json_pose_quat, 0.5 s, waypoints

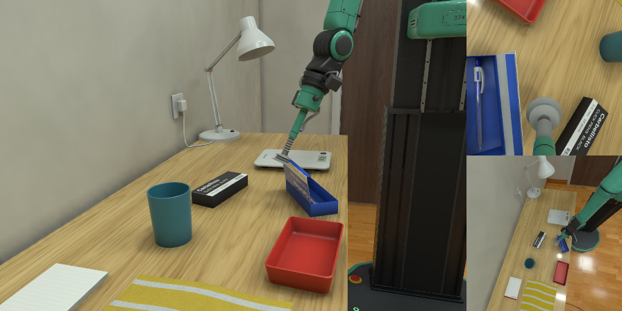R 396 -395 101, 31 -36 -88, 43 -77 47, 40. Camera 1121 -266 340, -91 -30 -29, -30 95 -5
{"arm": {"position": [0.396, -0.395, 0.101], "rotation": [0.222, 0.936, 0.253, 0.105], "gripper": 0.040}}

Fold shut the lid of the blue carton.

{"arm": {"position": [0.370, -0.347, 0.063], "rotation": [0.221, 0.932, 0.267, 0.108]}}
